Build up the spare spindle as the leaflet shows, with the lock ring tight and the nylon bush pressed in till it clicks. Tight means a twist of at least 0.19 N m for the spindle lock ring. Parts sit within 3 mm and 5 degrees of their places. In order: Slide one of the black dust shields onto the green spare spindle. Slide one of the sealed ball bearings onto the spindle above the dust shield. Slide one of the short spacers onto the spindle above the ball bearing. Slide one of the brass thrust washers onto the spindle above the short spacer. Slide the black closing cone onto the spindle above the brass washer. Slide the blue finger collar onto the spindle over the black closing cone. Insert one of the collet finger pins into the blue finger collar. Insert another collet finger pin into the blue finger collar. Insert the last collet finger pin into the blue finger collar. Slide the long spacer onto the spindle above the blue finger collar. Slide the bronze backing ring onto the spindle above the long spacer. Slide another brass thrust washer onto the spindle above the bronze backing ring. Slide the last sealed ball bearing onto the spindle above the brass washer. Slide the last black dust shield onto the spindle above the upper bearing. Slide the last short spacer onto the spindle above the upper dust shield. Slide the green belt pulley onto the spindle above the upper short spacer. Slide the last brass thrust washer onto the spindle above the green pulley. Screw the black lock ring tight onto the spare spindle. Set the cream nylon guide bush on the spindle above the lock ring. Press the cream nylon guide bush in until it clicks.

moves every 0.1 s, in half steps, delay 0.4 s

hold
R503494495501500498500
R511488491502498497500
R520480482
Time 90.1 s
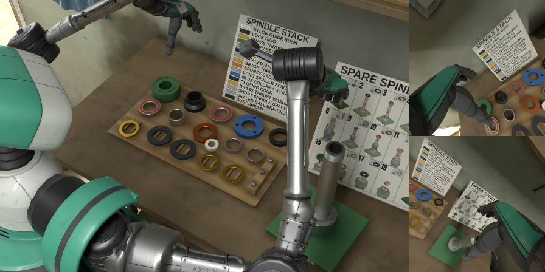C548 R543667418500600500561500580096t515488623i521606624m504606625r487607622l472604602e520673334 L478689509500600500440500420096t515512623i521394624m504394625r487393622l472396602e388680493

R529474477503496500500
R529472477502496501500
R524476480500496500500
R515484489
hold
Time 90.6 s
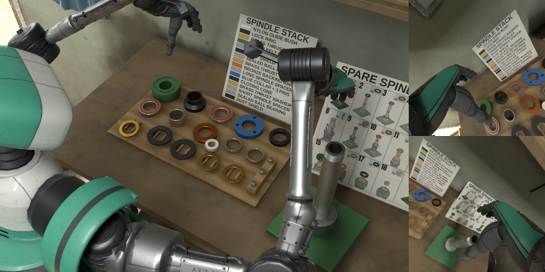C548 R547664415501600501559498580096t515488623i521606624m504606625r487607622l472604602e520673333 L478689509500600500440500420096t515512623i521394624m504394625r487393622l472396602e388680493

hold
hold
hold
L497500500502502501500
L494504505502508504500e488492503
